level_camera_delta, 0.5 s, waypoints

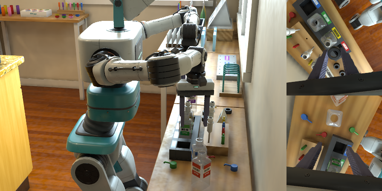R 176 654 1306, 0 100 1, -100 0 0, 73. L 175 620 1526, 0 100 1, -80 -1 60, 37. Base. Camera 815, -1 38 92, 100 2 0

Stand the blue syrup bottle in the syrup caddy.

R512505419499484500500 L500483472499496500492 B500500500
